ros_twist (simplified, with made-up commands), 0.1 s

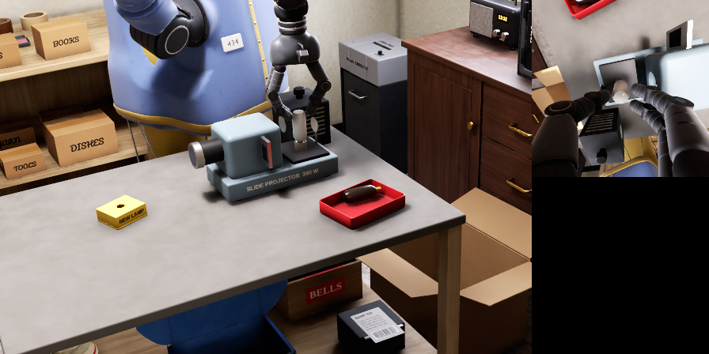R 631 -336 156, 1 0 -100, -62 -78 0, 33, tips 0 -28 177, 15 27 178, -15 27 178. Camera 1771 -1643 824, -63 65 -43, 74 66 -8

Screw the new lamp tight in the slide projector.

twist: {linear: {x: 0.004, y: 0.007, z: -0.001}, angular: {x: 0.01, y: 0.03, z: 1.83}}
gripper: {position: 0.033}
thumb: {thumb_x: 0.000, thumb_y: 0.000, thumb_z: 0.000}
index: {index_x: 0.000, index_y: 0.000, index_z: 0.000}
middle: {middle_x: 0.000, middle_y: 0.000, middle_z: 0.000}
